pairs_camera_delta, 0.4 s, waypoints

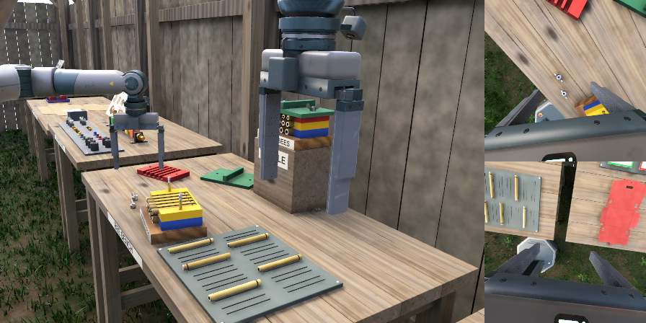R 73 30 532, -2 96 28, 51 25 -82, 128. L -328 12 1321, -1 96 27, 100 1 3, 128. Base. Camera 495, 2 -96 -28

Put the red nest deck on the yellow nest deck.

R: position x=+0 y=+0 z=+0 rotation rx=+0.0 ry=+0.0 rz=-0.1 | L: position x=-33 y=+8 z=+126 rotation rx=+1.1 ry=-38.8 rz=-10.8 | base forward=+0 left=+0 turn_left=+0.0
